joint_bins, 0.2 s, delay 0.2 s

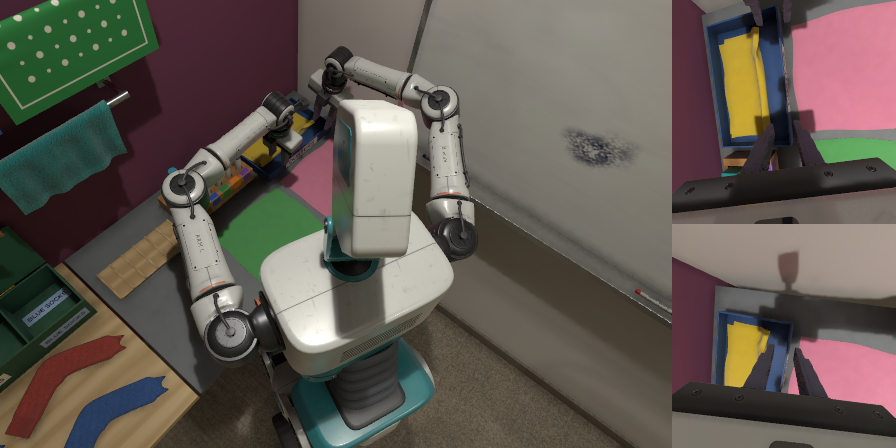R joints 111 28 -121 61 -67 70 -87, 645 -244 833, 21 3 -98, -89 -41 -20, 36. L joints 96 0 -90 65 -95 82 1, 566 -63 833, 25 -9 -96, -88 -44 -19, 36. Torso joints 206. Base. Camera -209 239 1799, 44 -30 -85, -46 -89 8

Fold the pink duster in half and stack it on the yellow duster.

134 139 125 146 127 134 134 72 126 127 131 137 134 131 137 72 128 128 128 128
